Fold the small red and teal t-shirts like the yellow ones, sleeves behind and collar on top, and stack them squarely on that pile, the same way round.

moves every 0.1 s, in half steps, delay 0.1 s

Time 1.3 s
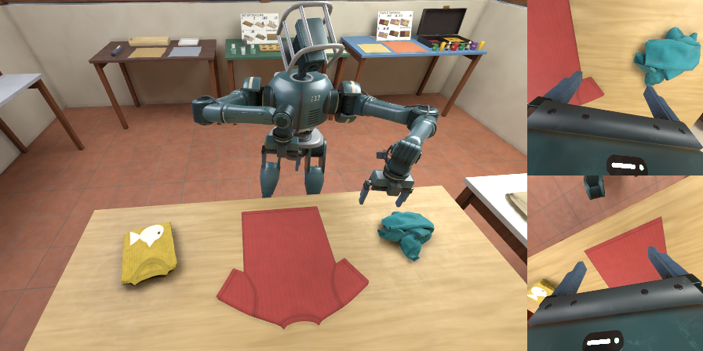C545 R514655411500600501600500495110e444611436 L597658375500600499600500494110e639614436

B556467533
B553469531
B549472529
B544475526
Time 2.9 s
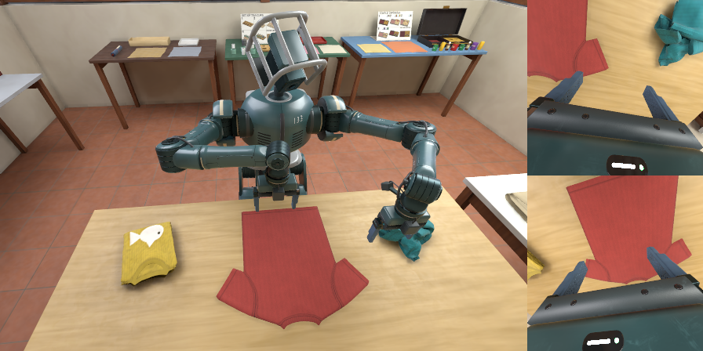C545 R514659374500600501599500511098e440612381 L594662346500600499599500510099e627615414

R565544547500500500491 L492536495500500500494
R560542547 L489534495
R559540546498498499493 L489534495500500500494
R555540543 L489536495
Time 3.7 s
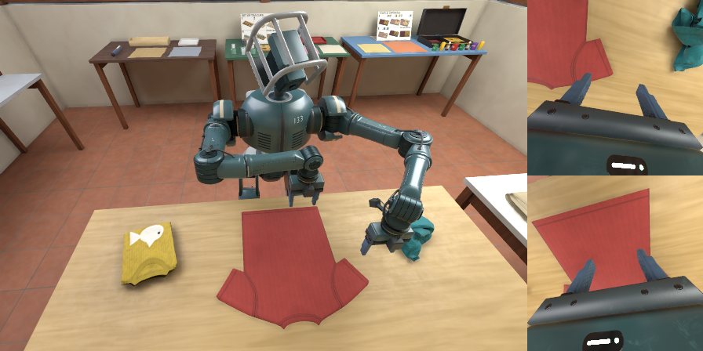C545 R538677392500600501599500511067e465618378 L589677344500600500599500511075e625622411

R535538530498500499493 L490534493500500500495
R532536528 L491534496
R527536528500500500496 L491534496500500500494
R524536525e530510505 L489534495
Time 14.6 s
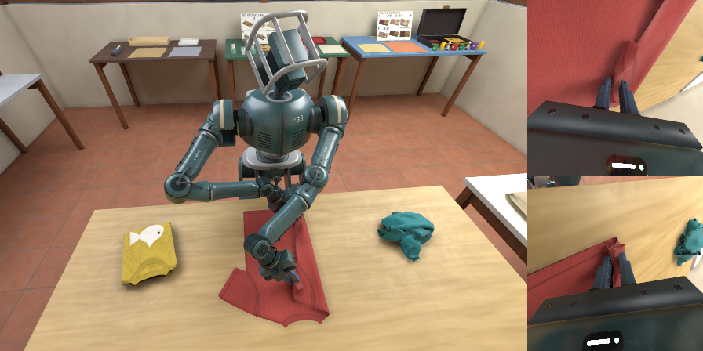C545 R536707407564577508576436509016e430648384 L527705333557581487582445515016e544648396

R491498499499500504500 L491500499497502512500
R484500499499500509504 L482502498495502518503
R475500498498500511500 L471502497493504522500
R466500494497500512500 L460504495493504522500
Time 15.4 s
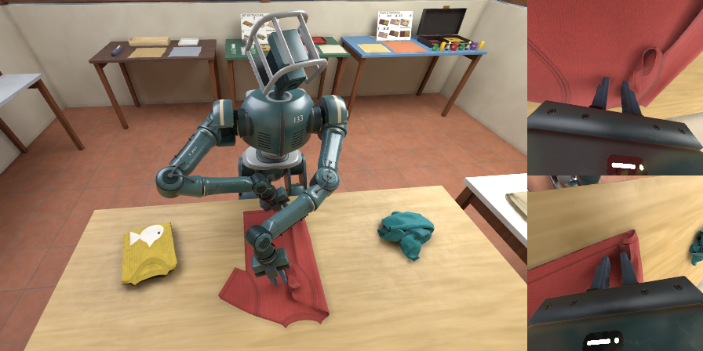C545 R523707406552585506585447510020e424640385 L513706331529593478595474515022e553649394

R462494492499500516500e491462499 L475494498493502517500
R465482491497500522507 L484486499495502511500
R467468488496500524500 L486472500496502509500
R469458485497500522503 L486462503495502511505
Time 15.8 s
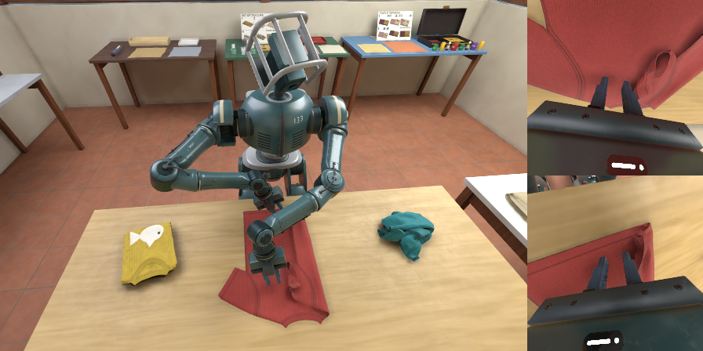C545 R515703403539592504591461510027e423631385 L509702331519594473598484514025e557649393

R468450484497500522500 L489454505495502511500
R470450483497500522500 L492452504496502509500
R483468489 L496468502
R495490497499500504500
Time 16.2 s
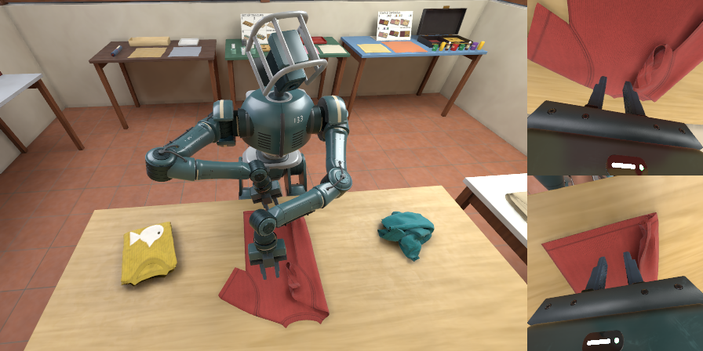C545 R509693400526596503596474511030e423621385 L507693332512595470599491513030e562647391

hold
hold
hold
hold
R539502509499500504493 L540502500504500501493
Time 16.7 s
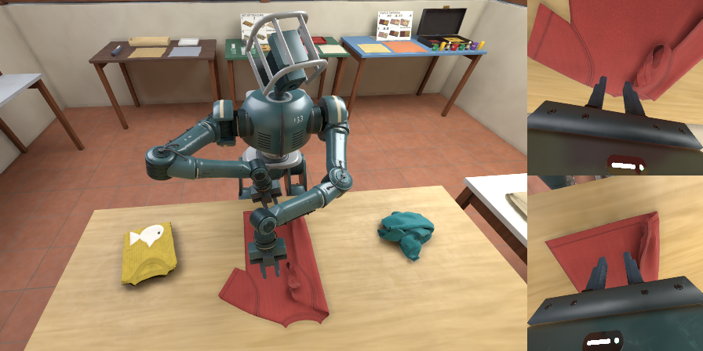C545 R509693400526597503596474511030e424621385 L507693332512595470599491513030e562647391

R579504518499500509485 L581506501509500501485
R593506523500500512500e631492464 L595508500511498502500
R582508521500500512489e620490478 L583510502509498501493
R567510518498500511500e603502489 L568512502509500501500
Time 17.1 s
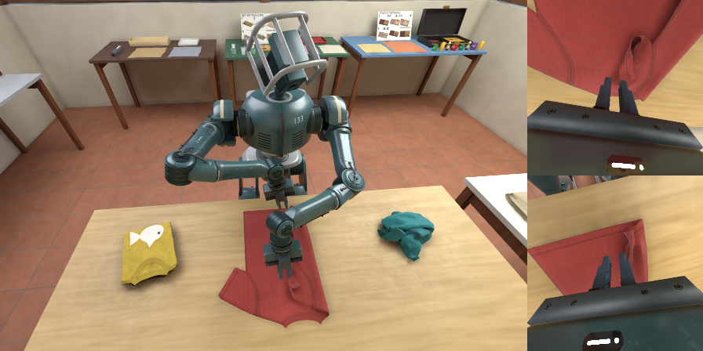C545 R525694404519598502598481511011e449620378 L523695332512596476599491513011e577649391

R559514515498500511493e589506496 L559514501509500501492
R544516512498500511500 L547514502509500501500
R529518510499500509500 L532516502509500501500
R517522507499500504500 L521522502
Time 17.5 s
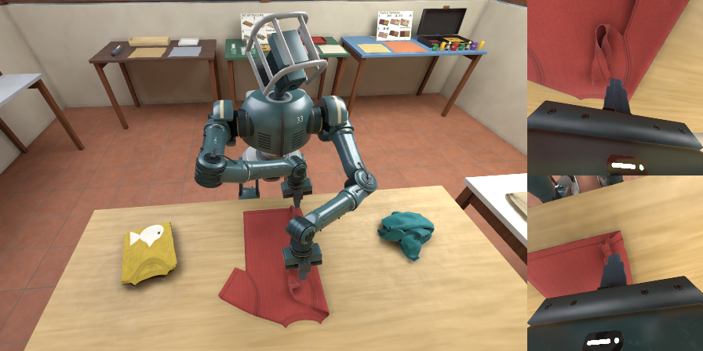C545 R536698407510599501599490512000e466621378 L535698332511598482599491512000e585650393

R509530504 L513528502
R506536502500500500500 L509534501
R506538502 L507534500
R505532503 L504530501
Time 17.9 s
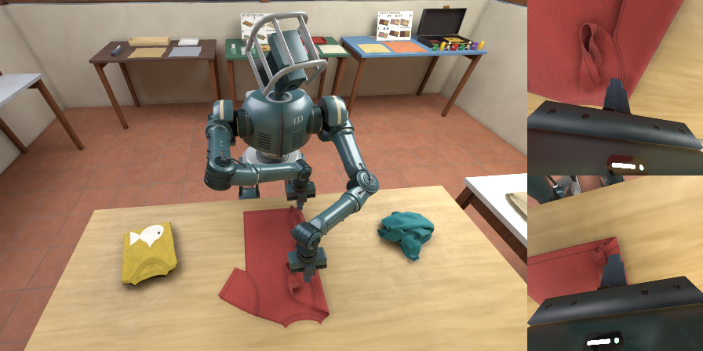C545 R538704408508600501599492512000e470626378 L537704333511598484599491512000e586653394

R501524503 L503520499
R497514501 L496510499
R494506501 L488504500497500501500e492510502
R488502500499500502500 L478500497496500502500
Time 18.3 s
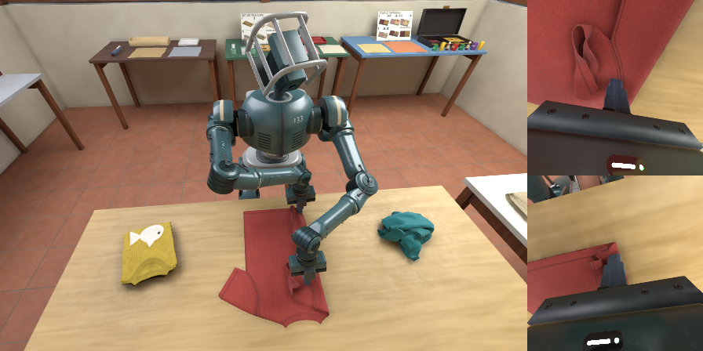C545 R538709408509600501599491511000e470628378 L537708332511598483599491512000e585655394

R484502499 L467500495496500502500
R479502498 L458500494496500499500
R475500498502500501500 L453500495496500499500
R472500499501500503500 L447500494494500501500
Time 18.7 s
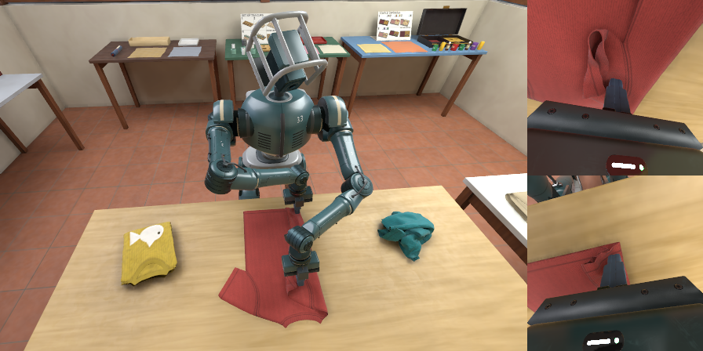C545 R535709408508600500599492512000e468627377 L531708332510598481599492512000e581655394

R468502498 L444500494
R465502499 L444500494497502501500
R463500497 L445500493494502501500
R462500496501500503500 L448500492494500501500
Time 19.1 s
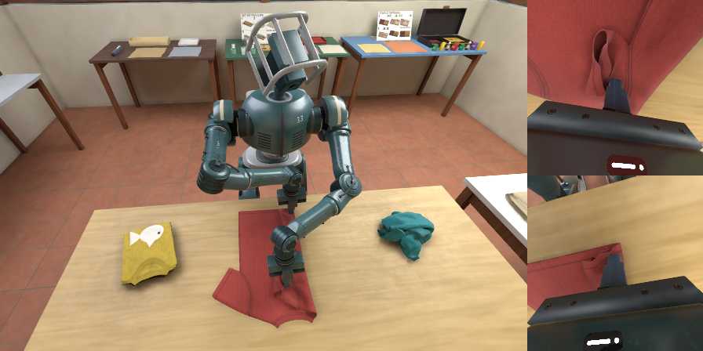C545 R527709408507600501599493512000e460626377 L518708330509597478599493512000e568654393

R462502496 L451500494494500501500
R462502496 L458500494
R460498495499500502500 L464498496496500502500
R459484490 L473488501497500501500
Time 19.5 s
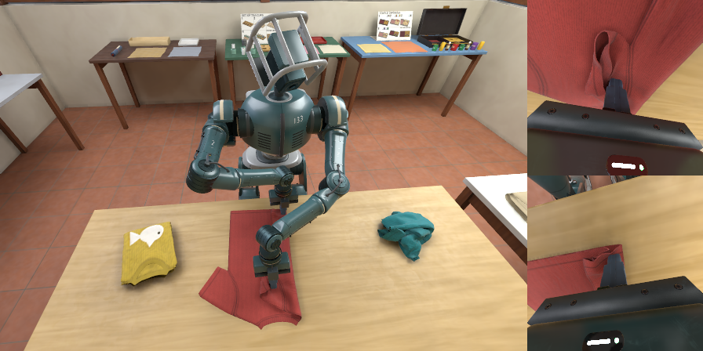C545 R519710407506600501599494511000e452625377 L508708329509596474599494512000e558652393

R457468486 L480474506
R450452481e437456516 L481458511
R451444480 L482452512
R470462487 L492468509
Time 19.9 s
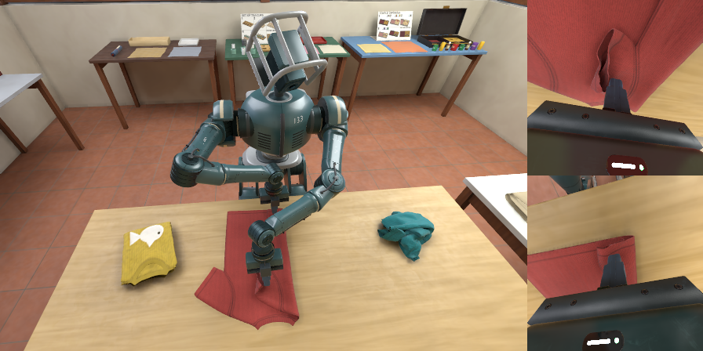C545 R509701403505600500599495511000e439617380 L503701331509596473599495512000e557648392

hold
R501500498 L503500499
hold
R500500500
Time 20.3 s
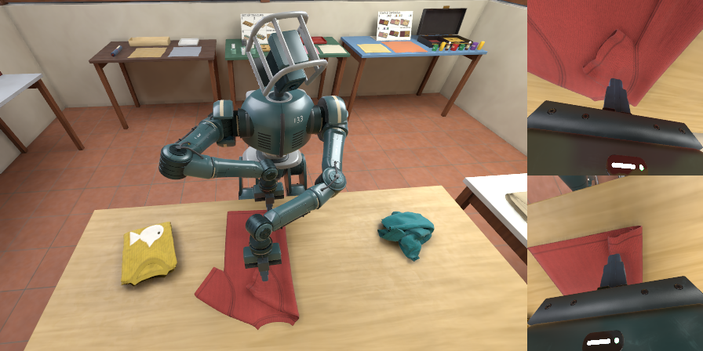C545 R506698402505600500599495512000e437616381 L502698331509596473599495512000e557648392

hold
B500498500
B501492500
B502484501
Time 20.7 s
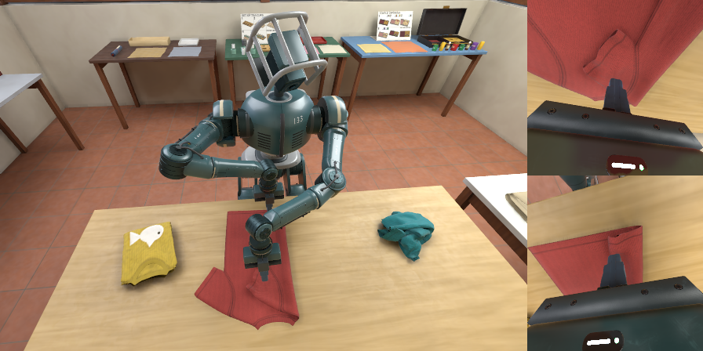C545 R505698402505600500599495511000e436616380 L501698331508596473599495512000e556648392

B503477501
B503472501
B503471502
B503473502
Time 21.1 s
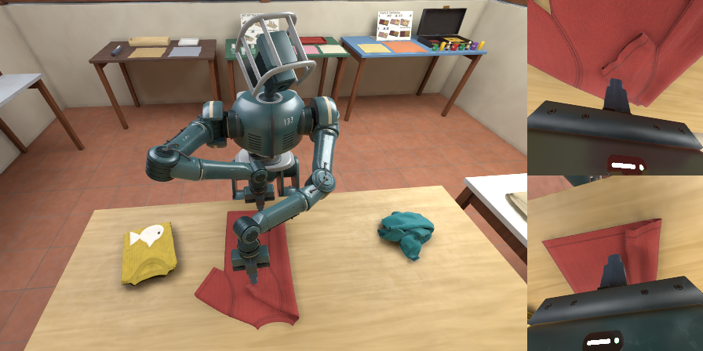C545 R496698400505600500599495512000e428616378 L492698329509596473599495512000e548648390

L500500500 B503479501
B502486500
hold
hold
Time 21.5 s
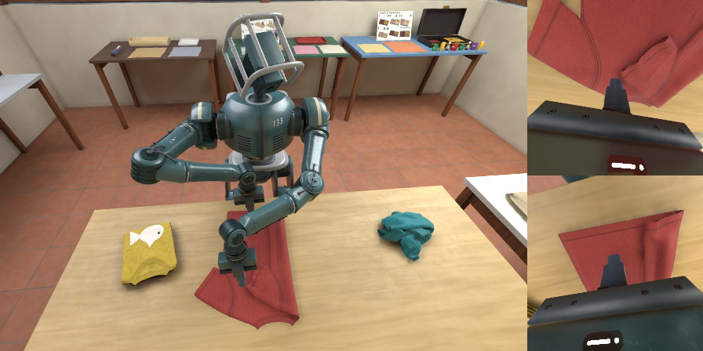C545 R487698398505600500599495512000e418616376 L484699327509596474599494513000e538648388

hold
R461490494499500502510 L523490520503500502510 B500499500
R421478486 L543478540506500502500
R410476484501500503500 L550476547508500503500
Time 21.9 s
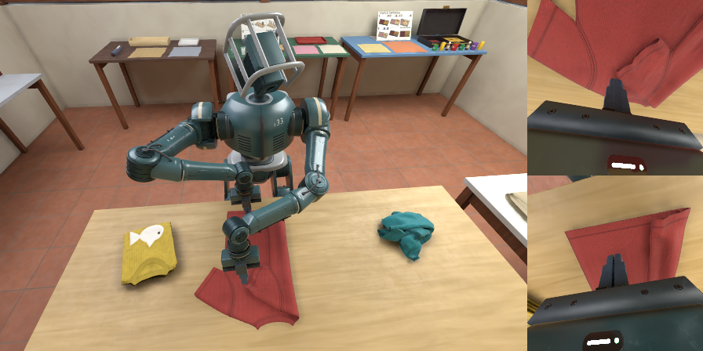C545 R479696396505600500599495512010e408614380 L489696331508597475599495513008e546649387

R416478483501500503504 L545478549508500503506
R419480481501500503500e410492561 L540480548508500503500
R422482477501500503504 L535480549508500503505
R430482476499500504500 L529482550508500503500
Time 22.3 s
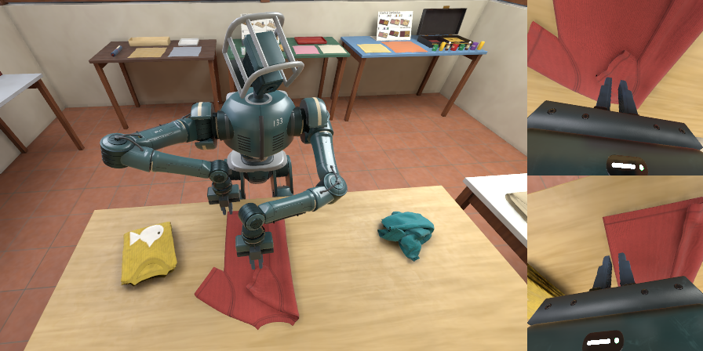C545 R463692393504600500599496512018e392613389 L496692340506598480599497512018e557650387

R438486474499500504505 L525486550509500504504
R445488474 L518488550509500504500e538490504
R454490472499502504504 L512490551508500503505e535478501
R465494473 L506492549508500503500e526478500
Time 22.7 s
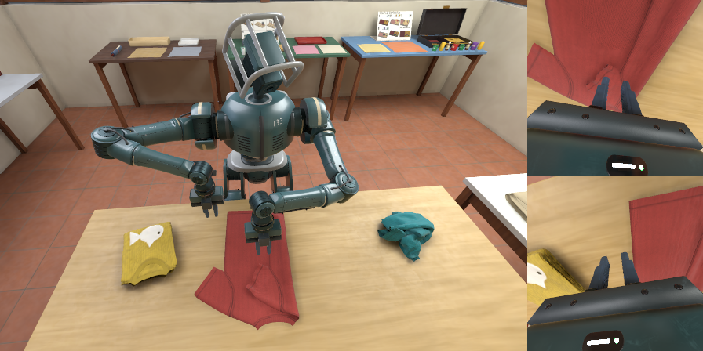C545 R449689387501600500599499512027e378615403 L501689353503599486599499512028e568648389

R475496472 L501496549508502503500e523480501
R484498466499500502500 L492500552508502503500e512492500
R491500456 L484502557
R495504442 L478504560504500501500e495490497
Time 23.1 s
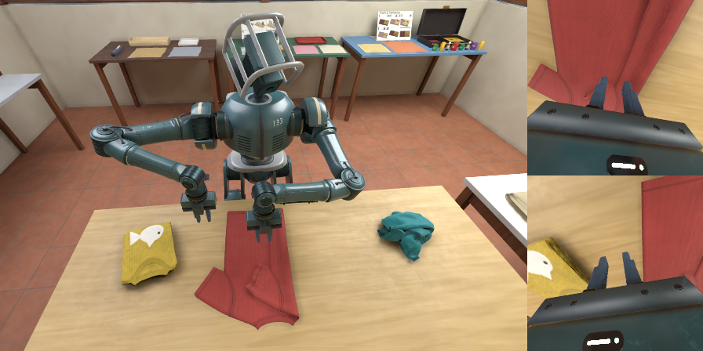C545 R445688379500600500599500511027e377616405 L500688364501600490599500511028e571647389

R498504430500502500500 L468504563506502499500e486482493
R501504419 L463506564506502499500
R501506415500502500500e532490466 L457508565506502502500
R503508411 L454508563506502502500
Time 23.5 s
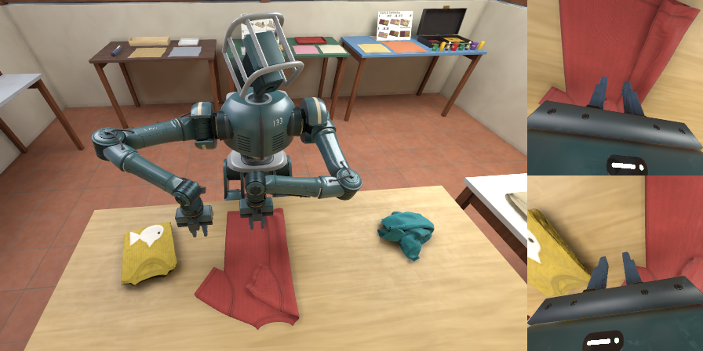C545 R445689362500600500599500510027e382615398 L492690379500600494600500510028e566645388

R504508410 L453508560504502501500
R506510415500502500500 L454510556504502501500e457490493
R506510422 L455510550504500501500e459482493
R506510432 L459510540504500501500
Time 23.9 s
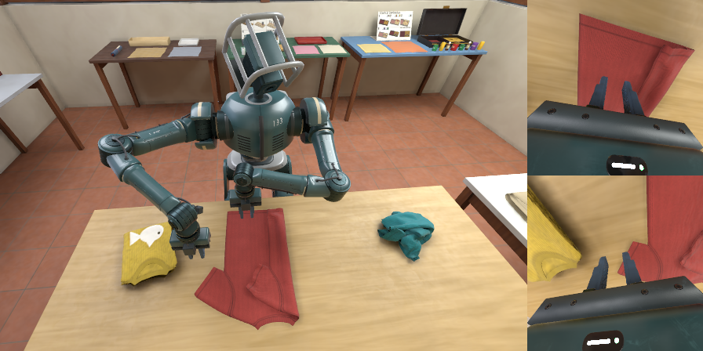C545 R446692343500600501600500509027e391616389 L482692391500600497600500509028e556644386

R505512441497502501500 L464512534504502501500
R505514453 L468514527
R505516463 L470516521502500501500
R505520467 L472520517
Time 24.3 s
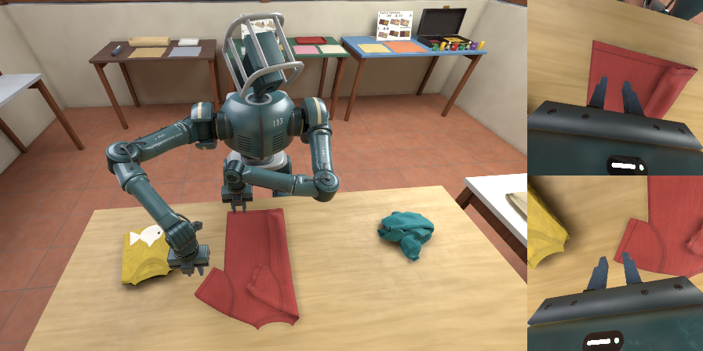C545 R447695332500600500600500508027e398618384 L475695397500600500600500508028e549646386

R505524467 L473522516
R504528472 L474526514
R506530476 L475528510
R506532480500500500500 L477530506
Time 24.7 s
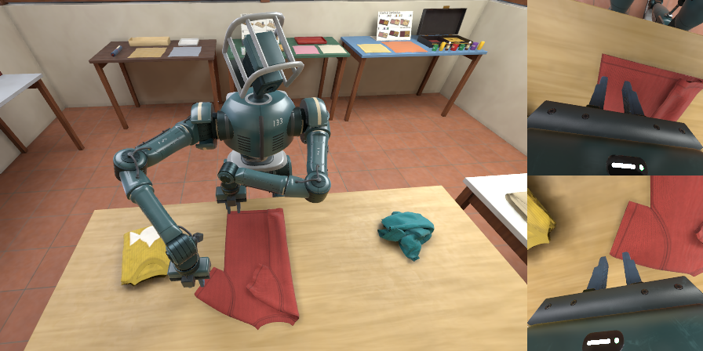C545 R448701326500600500600500508027e403622381 L469700400500600500600500508028e543649388

R507530486 L479528503
R504518493 L487518501
R501506498
hold
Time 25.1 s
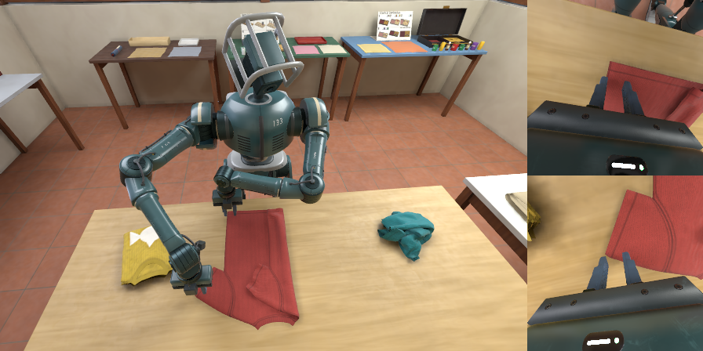C545 R449705324500600500600500508027e405625379 L466704401500600500600500508028e540651388

hold
R501508503 L502508501
R503514507 L503514502
R504516508 L504516501
R504514505 L503514499
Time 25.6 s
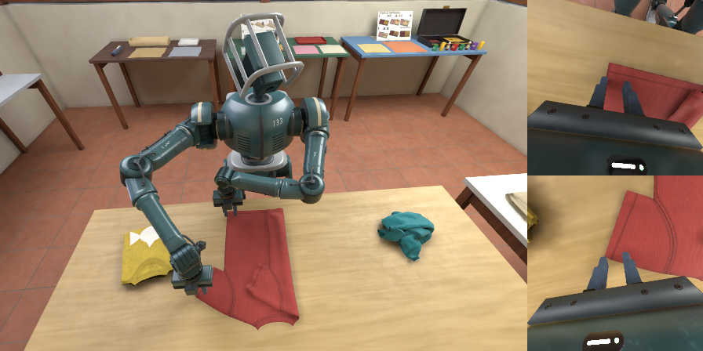C545 R449707325500600500600500508027e405626379 L466706401500600500600500508028e541652389

R502512501 L500512500
R500510500 L500510500
R500510500 L500510500
R500510500 L500510500
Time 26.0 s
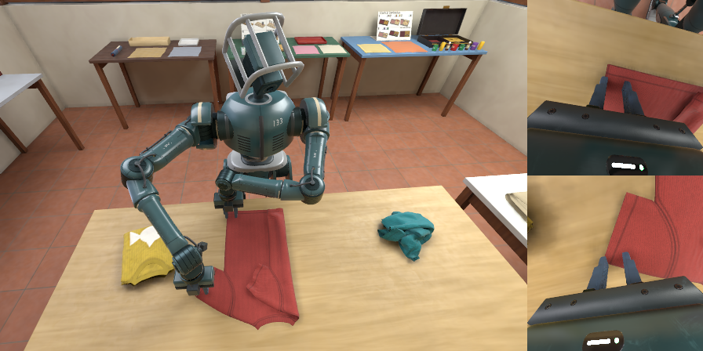C545 R450710325500600500600500508027e406627379 L467709401500600500600500508028e541653389

R500508500 L500508500
R500506500 L500508500
hold
hold
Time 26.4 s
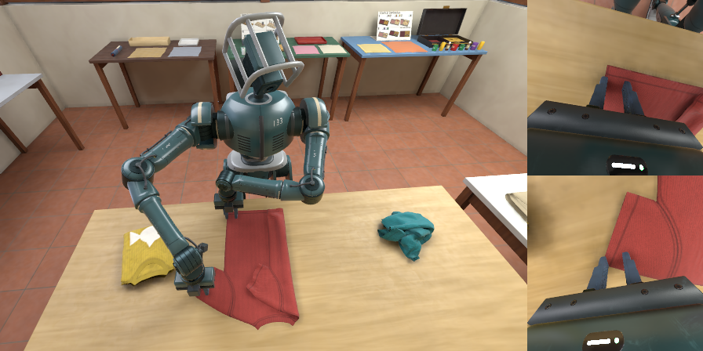C545 R450711325500600500600501508027e406628379 L467710401500600500600500508028e541653389

R500502500
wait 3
R501502498500500500496 L503508499500500500495
R503504499500500500490 L504506501500500500490
R504504501 L504506501
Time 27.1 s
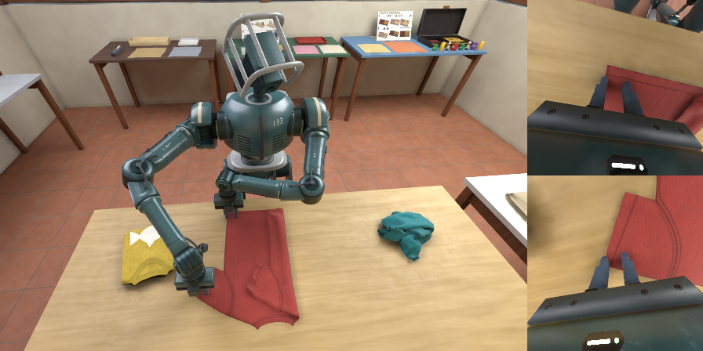C545 R450711325500600500600501508017e406628379 L467710401500600500600500508018e541653389

R504504501500500500497e507494497 L504506501500500500495
R506504502 L504506501
R506504502501500498495 L504506501502500501496
R504504501 L507506500
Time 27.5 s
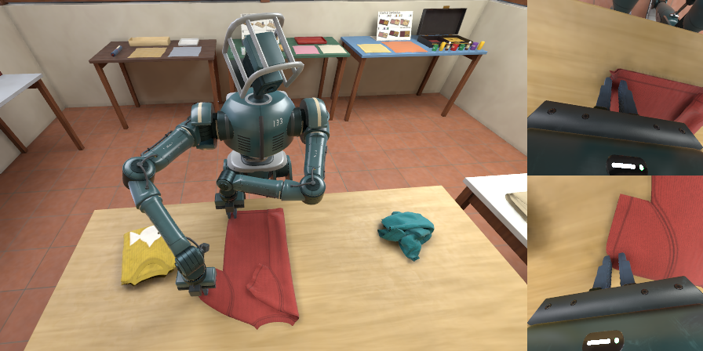C545 R451711325500600500600500508008e407627379 L468710401500600500600500508010e542653389

R504504501500500500497 L507506500500500500497
L507506500
R504504501
R504504501 L507506500
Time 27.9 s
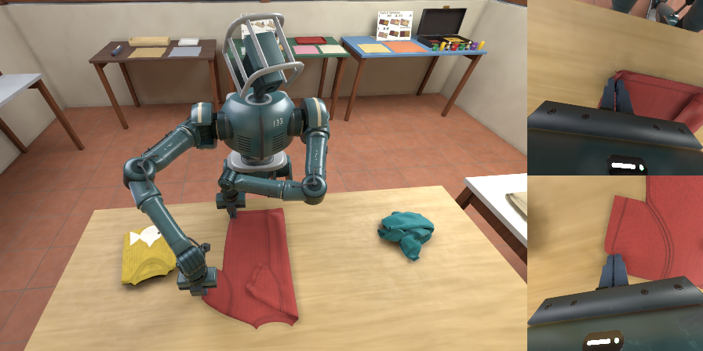C545 R452711325500600500600500508001e407627378 L468710401499600500600501508005e543653389

R504504501
R504504501
hold
hold
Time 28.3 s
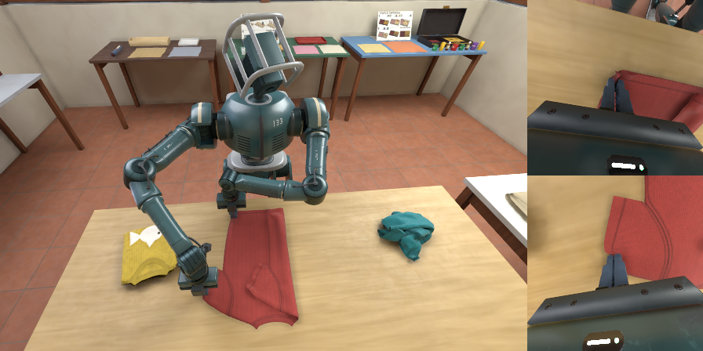C545 R453711325500600500600500508001e408627378 L469710401499600500600501508005e543653389

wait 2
R502488501499500502500 L503500499501500503500
R504474501498500506500 L502492501499500504500
R507464500497500508500 L502488501500500507500
R509460501497500508500 L503486499499500509500
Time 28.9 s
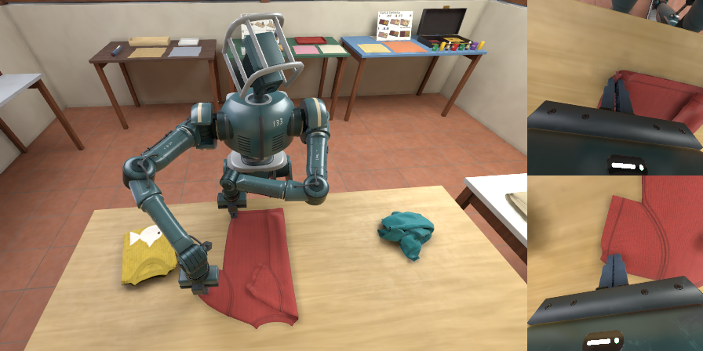C545 R453708325497600499600503508001e409624378 L469709401497600499600503508004e545653388

R513458502497500508500 L504486501498500511495
R521456502496500509500 L506484502498500511500
R528456504496500509500 L507484500500500512500
R531458504496500509500 L507486500500500512500
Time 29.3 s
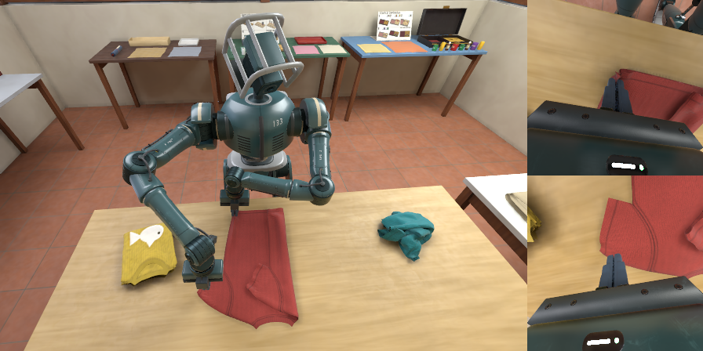C545 R457698326490599496599510508001e412618377 L470705402489599498599511508002e551653388

R521474502 L507492500
R507492500499500502500
hold
hold
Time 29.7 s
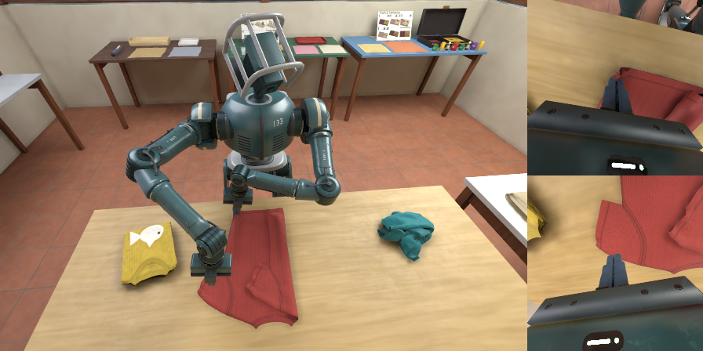C545 R460693326487599494599514508001e414616377 L471704401485599498599515508002e553653388

L500500500499500502500
R499504502500500500509
R494512501502500497500
R489522502503500492514
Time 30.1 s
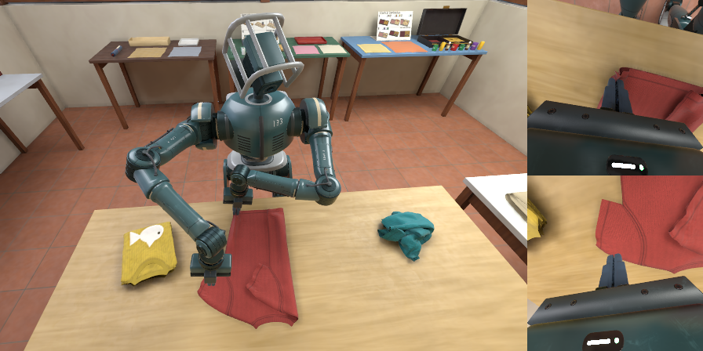C545 R460694326487599495599513508009e414617377 L471704401485599498598516508002e554653388

R488526504504500491500
R488526504504500491510
R488526504503500492500
R488526504503500492510
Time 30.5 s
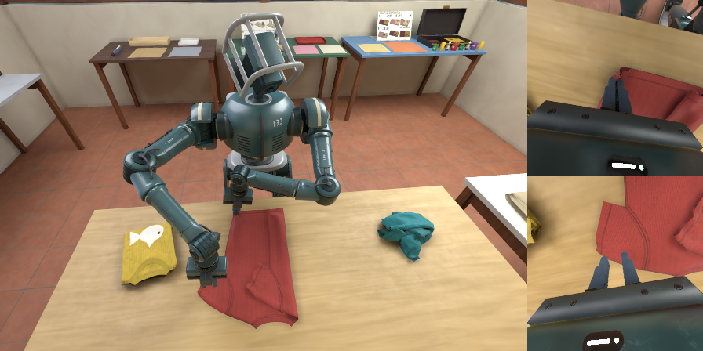C545 R457700327494600497599506508028e409621378 L471704401485599498598516508002e554653388

R488526504503500492500
R488524504504500493500
R493514503503500495500
hold
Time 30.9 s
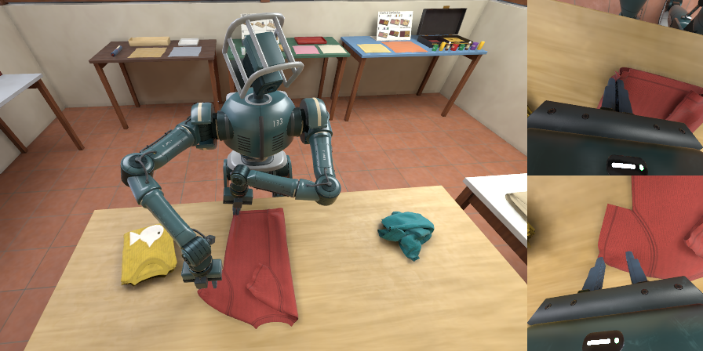C545 R455705328499600500600501508038e406624379 L471704401485599498598516508002e554653388

hold
R500514500
R500528500
R500526500e508506496
